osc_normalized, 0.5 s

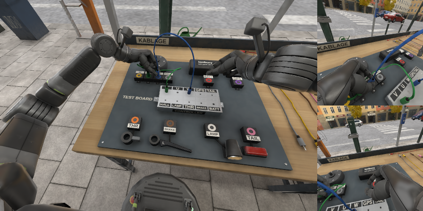R 520 -126 130, 28 61 -74, 91 -42 0, 2, tips 15 34 125, 16 59 125, 6 43 75, -10 40 67, -21 39 60. L 572 80 65, -23 -63 -74, -95 30 5, 0, tips 14 -36 125, 16 -59 126, 7 -44 65, -10 -42 59, -22 -40 53. Base. Camera 149 10 419, 57 9 -82, 12 -99 -2

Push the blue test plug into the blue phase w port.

[0.000, 0.000, 0.000, 0.000, 0.000, 0.000, 0.95, 0.000, 0.000, 0.000, 0.000, 0.000, 0.000, 0.000, 0.000, 0.000, 0.000, 0.000, 0.000, 0.000, 0.000, 0.000, 0.000, 0.001, -0.020, 0.000, 0.000, 0.000, 1.00, 0.004, -0.020, -0.011, -0.001, 0.018, -0.008, 0.000, -0.006, -0.007, 0.000, -0.006, -0.013, 0.004, -0.006, -0.007, 0.000, 0.000, 0.000]
